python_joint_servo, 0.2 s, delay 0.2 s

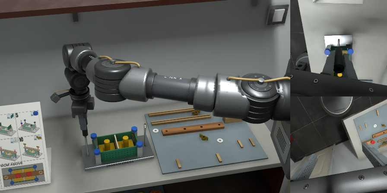R joints 155 6 -125 119 -34 45 -154, 381 -62 451, 0 0 -100, 0 100 0, 110. L joints 100 82 -111 57 -81 7 -26, 338 770 177, 0 0 -100, 100 -1 0, 19. Torso joints 847. Base. Camera -712 527 1066, 81 2 -59, 1 -100 -1
right.servo_j([2.707, 0.096, -2.188, 2.075, -0.589, 0.785, -2.690])
right.gripper.move(0.110)
left.servo_j([1.744, 1.438, -1.944, 0.992, -1.414, 0.130, -0.446])
left.gripper.move(0.019)
torso.move(0.847)
base.move(0.000, 0.000, 0.000)

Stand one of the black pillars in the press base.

right.servo_j([2.707, 0.097, -2.188, 2.076, -0.589, 0.785, -2.690])
left.servo_j([1.689, 1.432, -1.954, 0.994, -1.354, 0.159, -0.428])
left.gripper.move(0.000)
